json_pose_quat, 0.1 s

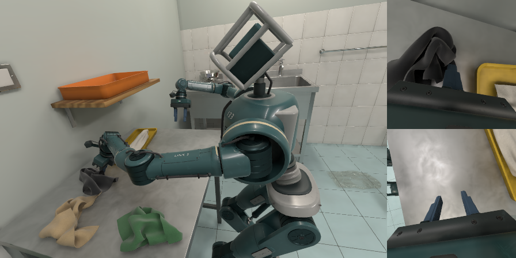R 448 -275 936, 1 43 -90, 100 0 1, 46. L 717 114 837, 54 0 -84, 1 -100 0, 0. Base. Camera 64 645 1330, 29 -86 -42, -96 -27 -10
{"right": {"position": [0.448, -0.275, 0.936], "rotation": [0.154, -0.691, -0.688, -0.159], "gripper": 0.046}, "left": {"position": [0.717, 0.114, 0.837], "rotation": [0.001, -0.959, -0.004, -0.283], "gripper": 0.000}, "base": [0.000, 0.000, 0.000]}

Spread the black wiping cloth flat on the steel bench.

{"right": {"position": [0.448, -0.274, 0.936]}, "left": {"position": [0.717, 0.114, 0.839], "rotation": [0.002, -0.959, -0.004, -0.282], "gripper": 0.003}}
